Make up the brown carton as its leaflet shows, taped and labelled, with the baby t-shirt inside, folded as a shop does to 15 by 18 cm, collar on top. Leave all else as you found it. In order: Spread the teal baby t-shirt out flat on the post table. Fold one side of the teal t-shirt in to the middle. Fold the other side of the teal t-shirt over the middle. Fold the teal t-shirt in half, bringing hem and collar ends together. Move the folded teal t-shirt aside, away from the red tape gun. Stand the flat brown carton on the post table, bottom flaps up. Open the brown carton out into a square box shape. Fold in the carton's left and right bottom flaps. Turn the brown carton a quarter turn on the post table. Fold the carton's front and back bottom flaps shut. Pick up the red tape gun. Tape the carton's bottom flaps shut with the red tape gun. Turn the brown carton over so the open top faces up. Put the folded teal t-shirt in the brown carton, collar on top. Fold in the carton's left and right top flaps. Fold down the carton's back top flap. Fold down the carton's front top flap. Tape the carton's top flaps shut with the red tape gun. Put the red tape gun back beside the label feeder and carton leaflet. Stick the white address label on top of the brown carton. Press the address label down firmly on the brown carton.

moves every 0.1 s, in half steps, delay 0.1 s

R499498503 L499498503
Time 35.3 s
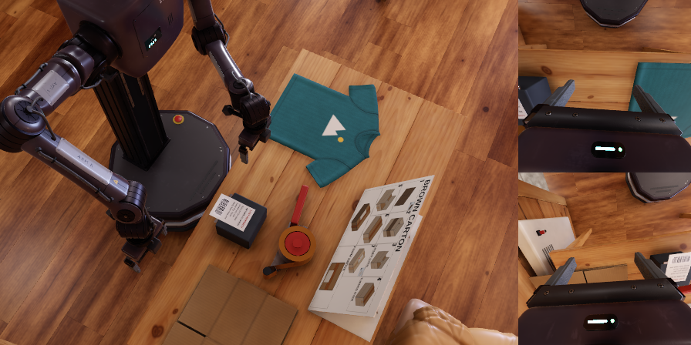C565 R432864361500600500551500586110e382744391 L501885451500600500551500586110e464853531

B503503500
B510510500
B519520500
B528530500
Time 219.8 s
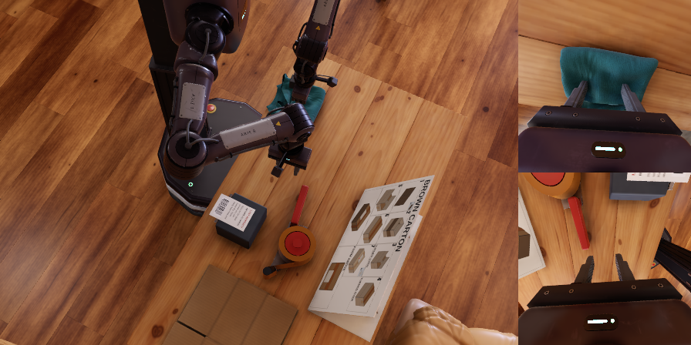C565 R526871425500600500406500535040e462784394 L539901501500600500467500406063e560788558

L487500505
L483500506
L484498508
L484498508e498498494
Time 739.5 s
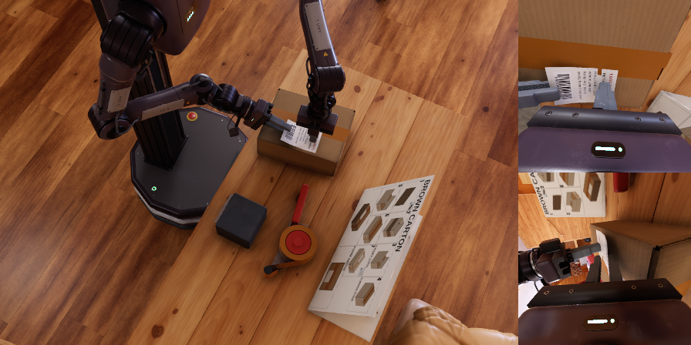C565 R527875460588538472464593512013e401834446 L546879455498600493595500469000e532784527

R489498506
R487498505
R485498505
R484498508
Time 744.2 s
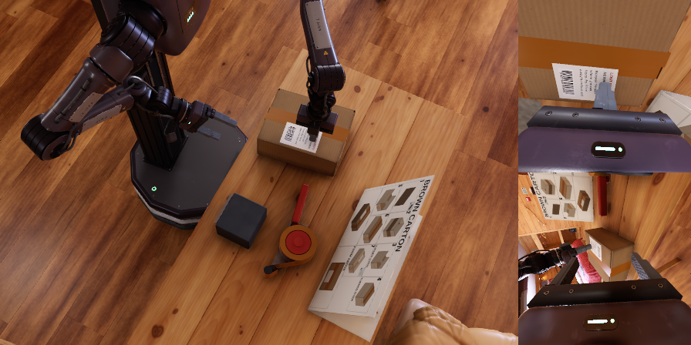C565 R481862452585550485451587509099e376798412 L545877455498600493595500469000e533783528

L486492507
L480496509
L472500512
L469500513
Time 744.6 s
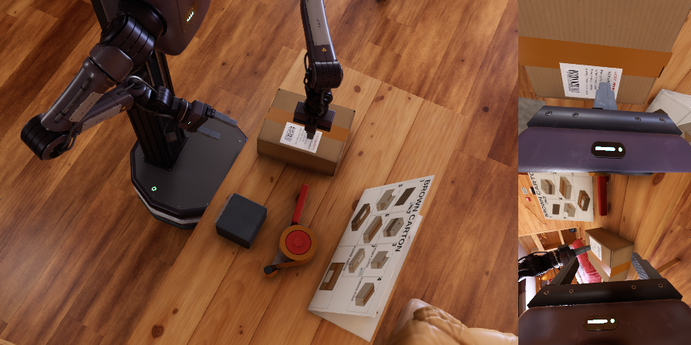C565 R481862452585550485451587509099e376798412 L542876456498600493595500469000e534784531

L470498511
L475498509
L486500507
L493504505
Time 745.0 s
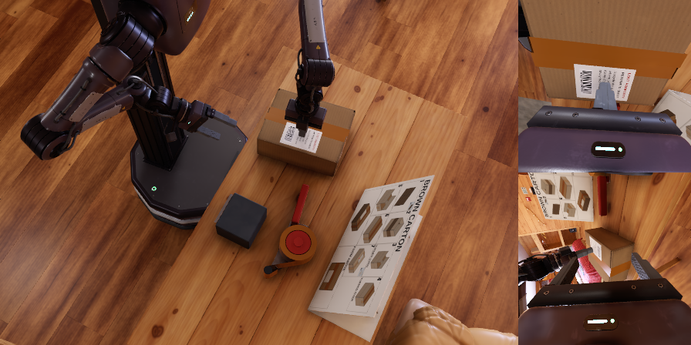C565 R481862452585550485451587509099e376798412 L536876458498600493595500469000e535785533

L497508503
L499510503
L499508503
L497506503
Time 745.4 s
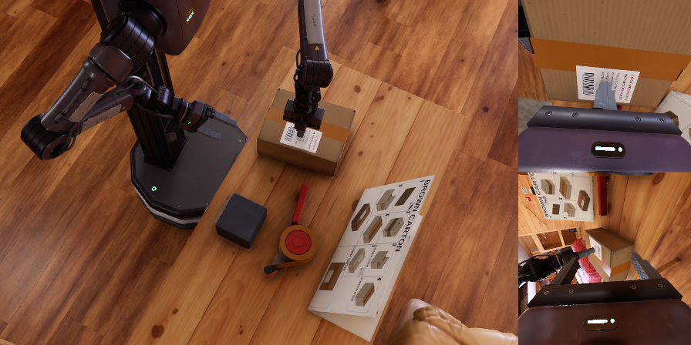C565 R481862452585550485451587509099e376798412 L536878458498600493595500469000e534786533

hold
hold
hold
L499500503
L499502503
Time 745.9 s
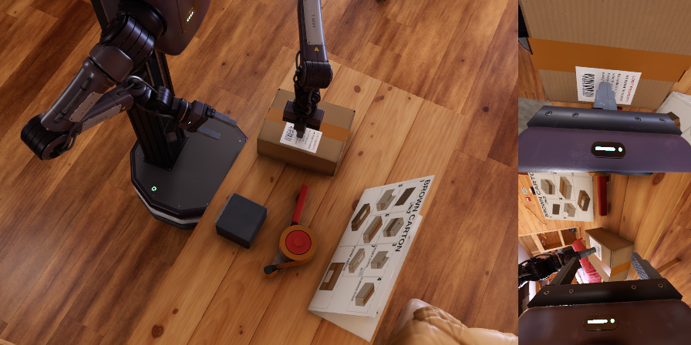C565 R481862452585550485451587509099e376798412 L536879458498600493595500469000e534786533

L499504503
hold
L499504503
hold
hold
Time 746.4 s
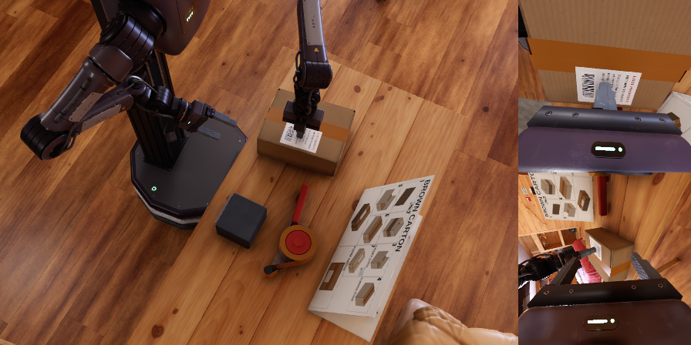C565 R481862452585550485451587509099e376798412 L536879458498600493595500469000e534786532

L499506503
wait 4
L499506503500500500510
L499504503500500500509
hold
L499506503
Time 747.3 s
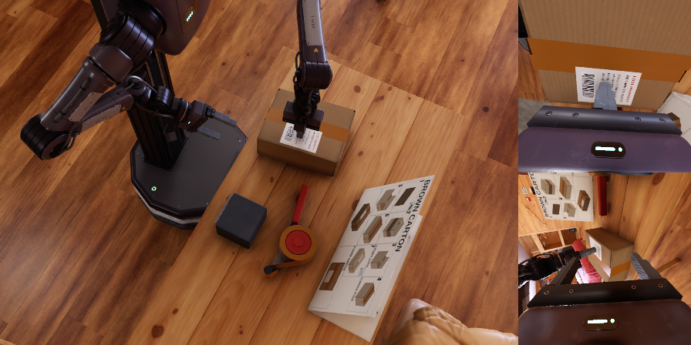C565 R481862452585550485451587509099e376798412 L536879458498600494595500469000e534786532

hold
hold
L497504503498500501509
hold
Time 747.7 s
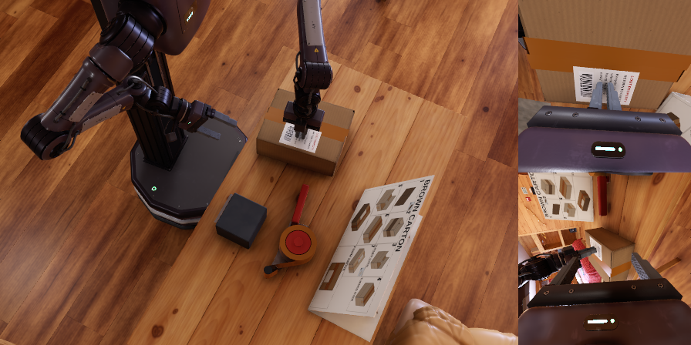C565 R481862452585550485451587509099e376798412 L536879458498600493595500469008e534786532

L497506503
hold
hold
hold
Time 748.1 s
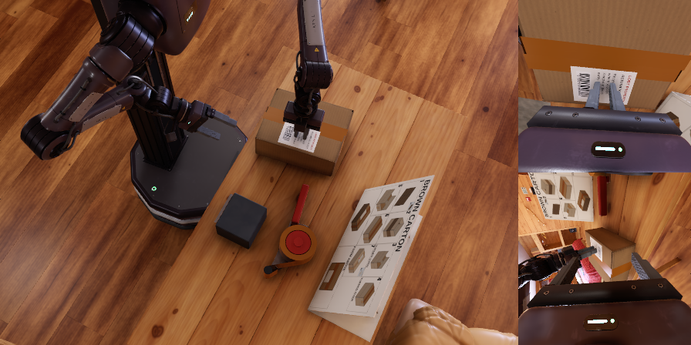C565 R481862452585550485451587509099e376798412 L536879458498600493595499469016e534786532

L496506506500500500509
hold
hold
hold
L496504506501500502508
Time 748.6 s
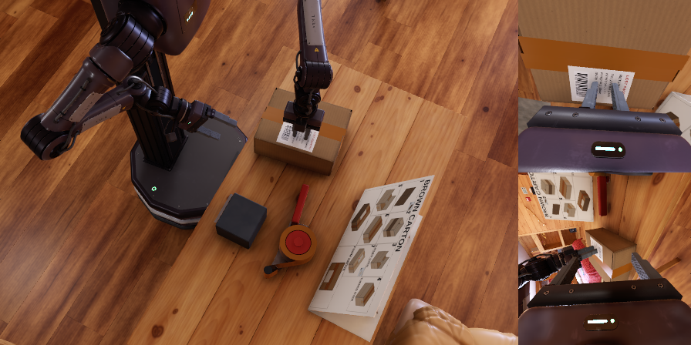C565 R481862452585550485451587509099e376798412 L536879458498600493595499469025e534786532

hold
L497506503500500500500
hold
L497506503500500500509
hold
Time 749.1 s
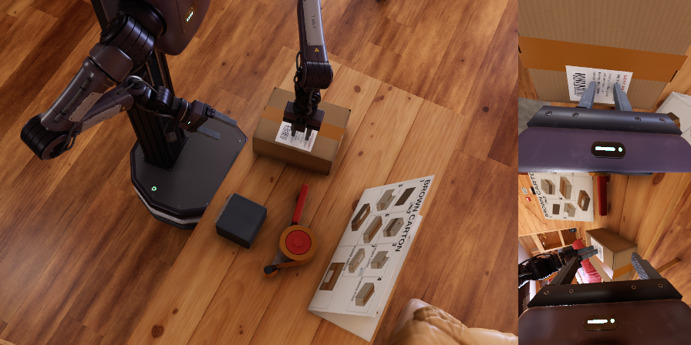C565 R481862452585550485451587509099e376798412 L536879458498600493595500469039e534786532

hold
hold
L498504505500500500509
hold
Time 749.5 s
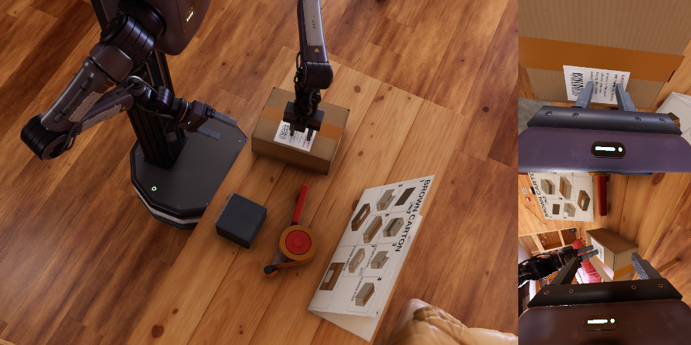C565 R481862452585550485451587509099e376798412 L536879458498600493595500469050e534786532

hold
L497506503
L497506503500500500508
hold
hold
